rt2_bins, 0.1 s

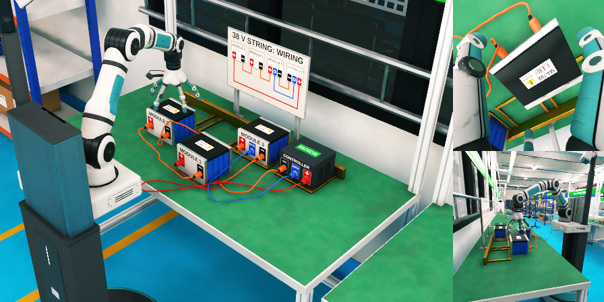R 621 251 166, -1 1 -100, 100 1 -1, 158, tips 0 -100 141, 102 -33 136, 58 81 141, -59 81 141, -95 -31 140. Base. Camera -841 -1497 1394, 60 59 -54, 71 -71 1

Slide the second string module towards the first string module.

0 129 133 128 128 128 128 0 128 128 128 127 128 129 128 128 128 128 128 128 128 128 128 128 128 128
